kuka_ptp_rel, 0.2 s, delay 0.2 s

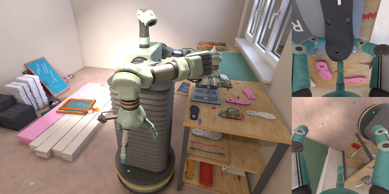R joints 111 22 72 112 32 112 -83, 165 -588 278, 0 0 -100, 0 100 0, 142, tips 0 -82 147, 71 41 147, -71 41 147. L joints 60 56 -58 103 -148 120 117, 489 342 71, 7 0 -100, -44 90 -3, 71, tips 0 40 146, 39 -23 147, -40 -23 147. Torso joints 326. Base. Camera 342 -974 709, -27 81 -52, 95 30 -3

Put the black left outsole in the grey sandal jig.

L: PTP_REL {A1 -0.17, A2 -0.51, A3 -0.79, A4 -1.02, A5 -0.14, A6 0.13, A7 -0.38}
L: GRIP(56.2)
